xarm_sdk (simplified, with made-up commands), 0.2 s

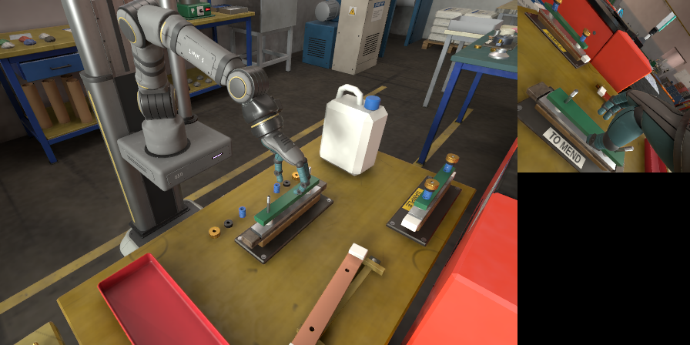R 576 -6 108, -1 0 -100, 100 0 -1, 37, tips 13 15 105, 20 64 105, 5 65 105. Base. Camera 871 -406 497, -56 58 -59, 72 69 0
arm.set_servo_cartesian([576.1, -5.8, 108.3, -179.7, -0.2, 90.2])
arm.set_gripper_position(390)
arm.move_thumb(13.0, 14.7, 104.7)
arm.move_index(20.0, 64.0, 105.3)
arm.move_middle(5.0, 64.5, 105.0)
base.move(0.0, 0.0, 0.0)

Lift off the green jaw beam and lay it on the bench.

arm.set_servo_cartesian([581.7, -9.9, 76.0, -180.0, 0.0, 90.2])
arm.move_thumb(13.1, 14.5, 104.7)
arm.move_index(20.0, 63.9, 105.3)
arm.move_middle(4.9, 64.6, 104.9)
